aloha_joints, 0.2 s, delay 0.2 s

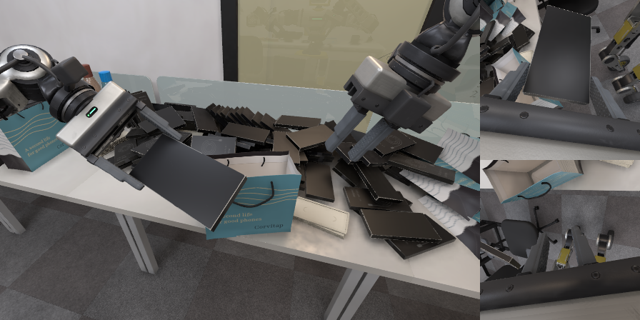R joints 84 27 -55 91 -86 100 -127, 465 -55 332, 3 40 -91, 21 -90 -39, 34. L joints 62 79 -50 108 -43 77 -98, 381 233 315, 1 -82 -57, -81 33 -48, 86. Torso joints 386. Camera 125 23 526, 79 22 -58, 26 -96 0
[1.081, 1.376, -0.866, 1.878, -0.750, 1.339, -1.714, 0.78, 1.467, 0.474, -0.966, 1.594, -1.493, 1.744, -2.218, 0.31, 0.386]

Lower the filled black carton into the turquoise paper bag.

[1.294, 1.278, -0.907, 1.773, -0.954, 1.545, -1.762, 0.74, 1.476, 0.452, -1.013, 1.597, -1.643, 1.663, -2.278, 0.31, 0.385]
